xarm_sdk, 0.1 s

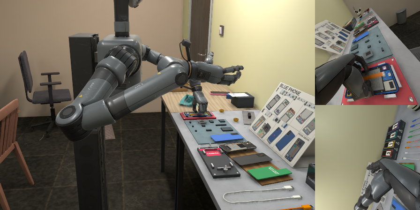R 433 -251 432, 61 77 17, 76 -51 -42, 96, tips 17 -13 122, 29 106 123, 6 107 125, -18 107 121. L 454 353 20, -7 0 -100, -42 91 3, 14, tips 17 -26 108, 26 -69 110, 6 -44 75, -13 -40 67. Base. Camera 160 -1278 610, 3 95 -31, 100 -3 1
right.set_servo_cartesian([432.5, -251.2, 432.2, -67.4, -63.2, -58.8])
right.set_gripper_position(850)
right.move_thumb(16.8, -12.7, 121.9)
right.move_index(29.1, 106.0, 123.5)
right.move_middle(5.6, 107.0, 124.6)
right.move_ring(-18.0, 106.8, 121.1)
left.set_servo_cartesian([453.9, 353.4, 19.5, 178.3, -3.7, -155.0])
left.set_gripper_position(120)
left.move_thumb(17.0, -26.2, 107.9)
left.move_index(25.9, -68.9, 110.0)
left.move_middle(5.6, -43.6, 75.2)
left.move_ring(-13.1, -40.1, 66.7)
base.move(0.0, 0.0, 0.0)

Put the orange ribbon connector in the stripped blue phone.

right.set_servo_cartesian([432.7, -251.4, 432.1, -67.4, -63.2, -58.8])
left.set_servo_cartesian([453.1, 352.9, 29.4, 178.3, -3.7, -153.5])
left.set_gripper_position(327)
left.move_thumb(17.0, -10.2, 113.8)
left.move_index(27.9, -89.9, 115.0)
left.move_middle(5.6, -43.6, 75.4)
left.move_ring(-13.3, -40.1, 66.8)
